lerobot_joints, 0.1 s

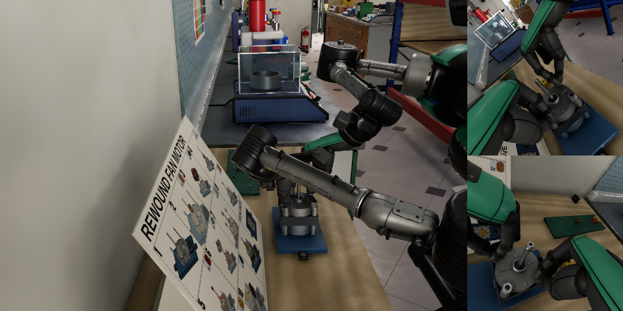R joints 109 26 -95 124 64 -108 143, 431 -26 952, 15 15 -98, 71 -70 1, 0, tips 11 46 122, 23 47 123, 6 51 124, -10 42 56, -21 41 51. L joints 90 36 -77 82 125 -76 -61, 495 37 949, -14 -16 -98, 24 95 -19, 0, tips 19 -48 122, 23 -50 123, 6 -49 122, -10 -43 56, -21 -40 51. Torso joints 209. Base. Camera 574 761 1363, 3 -92 -39, -100 -2 -3
{"right_j1.pos": 108.8, "right_j2.pos": 25.8, "right_j3.pos": -94.9, "right_j4.pos": 124.1, "right_j5.pos": 64.3, "right_j6.pos": -107.5, "right_j7.pos": 142.9, "right_grip.pos": 0, "right_thumb_x.pos": 11.2, "right_thumb_y.pos": 45.9, "right_thumb_z.pos": 122.2, "right_index_x.pos": 23.0, "right_index_y.pos": 47.1, "right_index_z.pos": 123.4, "right_middle_x.pos": 6.4, "right_middle_y.pos": 51.2, "right_middle_z.pos": 123.6, "right_ring_x.pos": -9.9, "right_ring_y.pos": 42.2, "right_ring_z.pos": 56.2, "right_little_x.pos": -21.0, "right_little_y.pos": 41.3, "right_little_z.pos": 50.9, "left_j1.pos": 89.7, "left_j2.pos": 36.3, "left_j3.pos": -76.6, "left_j4.pos": 82.5, "left_j5.pos": 125.0, "left_j6.pos": -76.3, "left_j7.pos": -60.7, "left_grip.pos": 0, "left_thumb_x.pos": 18.8, "left_thumb_y.pos": -48.2, "left_thumb_z.pos": 121.5, "left_index_x.pos": 22.7, "left_index_y.pos": -50.0, "left_index_z.pos": 123.4, "left_middle_x.pos": 5.5, "left_middle_y.pos": -49.0, "left_middle_z.pos": 122.3, "left_ring_x.pos": -10.5, "left_ring_y.pos": -42.6, "left_ring_z.pos": 55.9, "left_little_x.pos": -20.8, "left_little_y.pos": -40.3, "left_little_z.pos": 51.5, "t1.pos": 209.2, "forward.pos": 0.0, "left.pos": 0.0, "turn_left.pos": 0.0}

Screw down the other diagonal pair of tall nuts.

{"right_j1.pos": 109.0, "right_j2.pos": 26.2, "right_j3.pos": -94.7, "right_j4.pos": 123.9, "right_j5.pos": 64.4, "right_j6.pos": -107.6, "right_j7.pos": 142.2, "right_grip.pos": 0, "right_thumb_x.pos": 16.6, "right_thumb_y.pos": 56.5, "right_thumb_z.pos": 118.2, "right_index_x.pos": 22.4, "right_index_y.pos": 45.6, "right_index_z.pos": 122.7, "right_middle_x.pos": 6.2, "right_middle_y.pos": 48.1, "right_middle_z.pos": 121.6, "right_ring_x.pos": -10.8, "right_ring_y.pos": 42.9, "right_ring_z.pos": 55.5, "right_little_x.pos": -21.8, "right_little_y.pos": 42.1, "right_little_z.pos": 51.2, "left_j1.pos": 90.1, "left_j2.pos": 35.8, "left_j3.pos": -76.6, "left_j4.pos": 82.4, "left_j5.pos": 125.1, "left_j6.pos": -76.3, "left_j7.pos": -60.2, "left_grip.pos": 0, "left_thumb_x.pos": 16.9, "left_thumb_y.pos": -55.3, "left_thumb_z.pos": 119.0, "left_index_x.pos": 22.0, "left_index_y.pos": -47.4, "left_index_z.pos": 122.2, "left_middle_x.pos": 5.6, "left_middle_y.pos": -48.2, "left_middle_z.pos": 121.5, "left_ring_x.pos": -10.8, "left_ring_y.pos": -42.8, "left_ring_z.pos": 55.6, "left_little_x.pos": -20.9, "left_little_y.pos": -39.7, "left_little_z.pos": 52.0, "t1.pos": 209.6, "forward.pos": -0.1, "left.pos": 0.0, "turn_left.pos": 0.0}
